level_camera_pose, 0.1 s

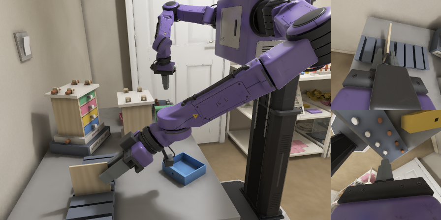R -5 310 1125, 6 98 16, -94 0 35, 0. L -154 348 476, -81 57 -14, -16 0 99, 22. Base. Camera 428, -1 36 93, 100 3 0
R499578531506598516406500535000 L462587369419557486484500599022 B500500500

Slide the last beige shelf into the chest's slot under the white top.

L462587369419557486484500599000
